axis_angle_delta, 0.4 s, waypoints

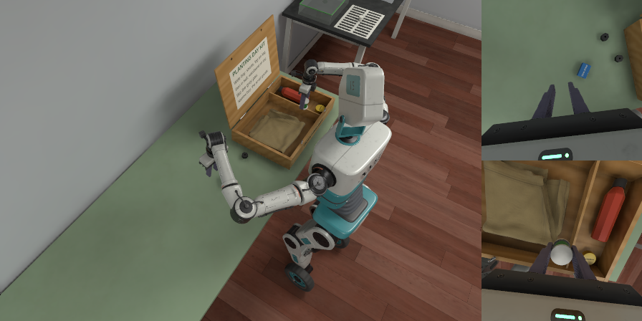R 467 -297 147, 0 0 -100, 26 -97 0, 47. L 467 406 242, 15 1 -99, 1 -100 -1, 34. Base. Camera -257 993 1621, 40 -42 -81, -73 -68 0

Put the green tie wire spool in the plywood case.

right position: 1.0 -9.4 -3.1; rotation: -0.07 -0.03 -1.00 4.3; gripper: 4.1
left position: 0.0 0.0 0.0; rotation: -0.38 -0.30 -0.88 0.1
base: 0.0 0.0 0.0
